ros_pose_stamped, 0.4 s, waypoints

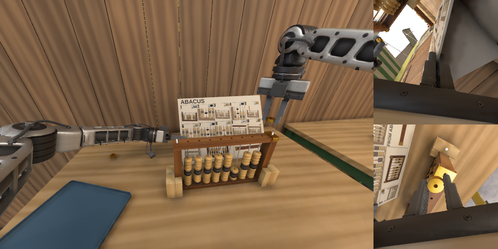R 560 -124 256, 0 0 -100, -45 -89 0, 25. L 577 179 106, 36 -92 -18, 77 40 -50, 3. Base. Head 17 27. Camera 127 27 419, 85 27 -45, 30 -95 0
right_pose: {position: {x: 0.5602, y: -0.1238, z: 0.2556}, orientation: {x: -0.973, y: 0.232, z: 0.000, w: 0.001}}
right_gripper: {position: 0.0247}
left_pose: {position: {x: 0.5771, y: 0.1788, z: 0.1056}, orientation: {x: 0.252, y: 0.725, z: -0.488, w: 0.416}}
left_gripper: {position: 0.0027}
base: {forward: 0.0000, left: 0.0000, turn_left: 0.000}
head: {pan: 0.302, tilt: 0.471}

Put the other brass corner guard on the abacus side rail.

right_pose: {position: {x: 0.5601, y: -0.1236, z: 0.2558}, orientation: {x: -0.973, y: 0.232, z: 0.000, w: 0.001}}
right_gripper: {position: 0.0004}
left_pose: {position: {x: 0.5646, y: 0.2409, z: 0.1160}, orientation: {x: 0.215, y: 0.774, z: -0.439, w: 0.402}}
left_gripper: {position: 0.0589}
base: {forward: -0.0002, left: 0.0001, turn_left: 0.000}
head: {pan: 0.300, tilt: 0.472}
